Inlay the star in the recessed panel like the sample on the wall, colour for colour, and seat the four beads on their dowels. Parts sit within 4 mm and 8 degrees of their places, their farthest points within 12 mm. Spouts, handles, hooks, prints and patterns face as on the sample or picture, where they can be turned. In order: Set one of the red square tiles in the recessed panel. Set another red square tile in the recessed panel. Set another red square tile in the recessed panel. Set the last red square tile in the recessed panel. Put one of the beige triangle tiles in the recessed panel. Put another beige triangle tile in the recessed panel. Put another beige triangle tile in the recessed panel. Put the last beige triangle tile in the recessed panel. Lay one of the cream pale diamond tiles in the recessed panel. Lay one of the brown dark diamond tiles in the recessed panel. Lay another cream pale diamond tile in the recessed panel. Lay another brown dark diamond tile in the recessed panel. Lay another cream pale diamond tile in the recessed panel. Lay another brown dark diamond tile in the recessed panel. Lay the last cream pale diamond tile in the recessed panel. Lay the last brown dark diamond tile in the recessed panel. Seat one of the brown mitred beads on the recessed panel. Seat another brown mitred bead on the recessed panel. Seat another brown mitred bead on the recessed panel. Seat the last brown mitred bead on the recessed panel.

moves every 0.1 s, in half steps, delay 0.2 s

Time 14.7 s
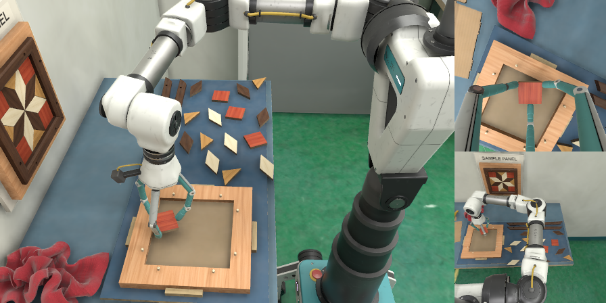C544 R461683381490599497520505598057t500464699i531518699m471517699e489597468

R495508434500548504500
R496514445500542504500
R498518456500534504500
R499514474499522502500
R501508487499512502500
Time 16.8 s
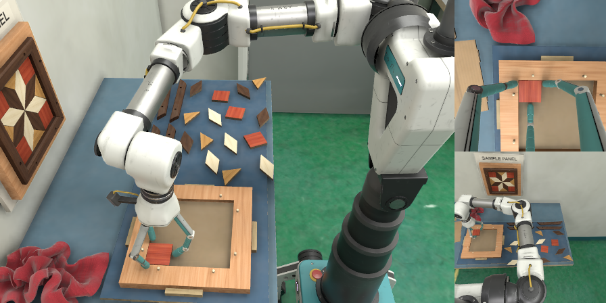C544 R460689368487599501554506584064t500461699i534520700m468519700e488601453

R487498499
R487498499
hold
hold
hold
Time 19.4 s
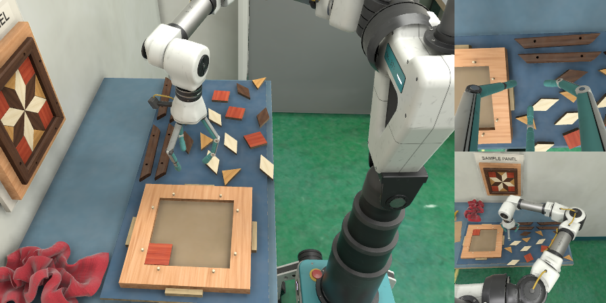C544 R474683439492600500557504582069t500459699i535521700m465521700e516594521

R533496643501504496500
R533496643501504496500
R535498644
R535498644501502496500
R535498644501502496500
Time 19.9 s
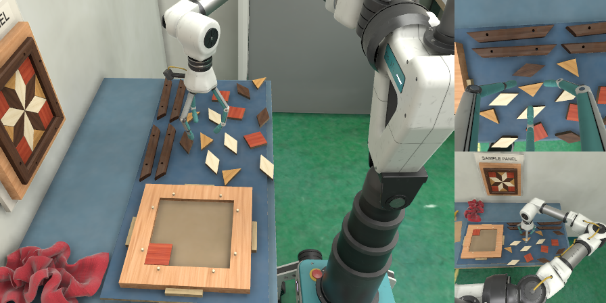C544 R480682468495600500559503581069t500459699i535521700m465521700e540596538

R533498643501502496500
R533500643501504496500
R533506641501504496500
R531514636
R527526613501502496500
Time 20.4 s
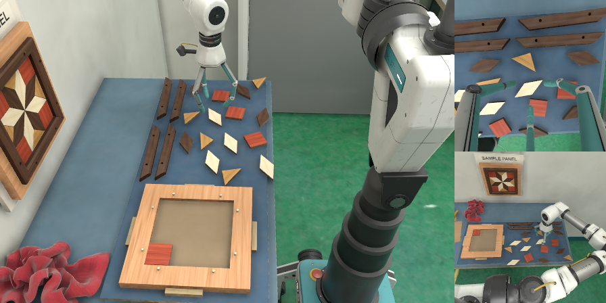C544 R486683495497600500560502580069t500459699i535521700m465521700e559597546

R521534585
R514530548
hold
hold
R503498499500500500500
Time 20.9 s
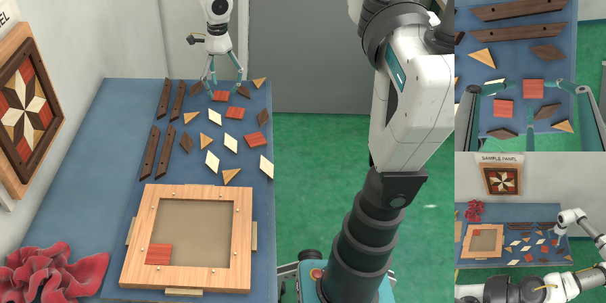C544 R491688517500600500562500579069t500459699i535521700m465521700e573599548

hold
hold
hold
R501514498
R500528500
R500532500
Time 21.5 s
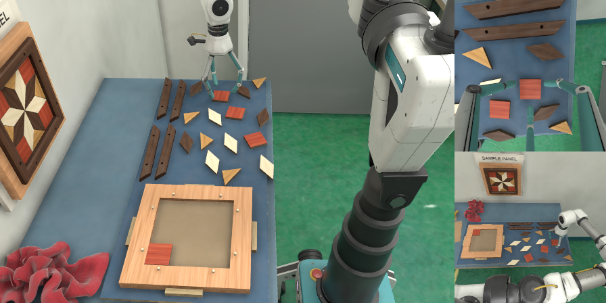C544 R491689518500600500562500579069t500459699i535521700m465521700e573599548

R501522498
R501510496
hold
hold
Rt500503500i497498500m502498500
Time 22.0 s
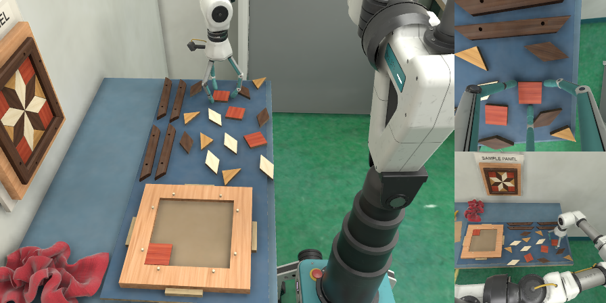C544 R491694518500600500562500579069t500459699i535521700m465521700e572599548

Rt500508500i493496500m507496500
Rt500501500i499499500m501499500
Rt500505500i493496499m507496499
Rt500507499i490493498m510495498
Rt500508499i490494498
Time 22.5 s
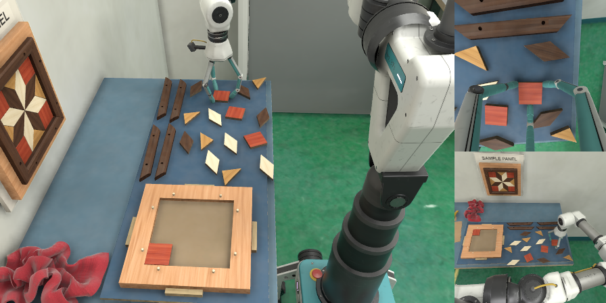C544 R491694518500600500562500579061t500463699i532519700m468518700e572599548

Rt500509498i490493498m509495498
Rm508495498
hold
Rt500507499i489493498
hold
R501488498
R501472498
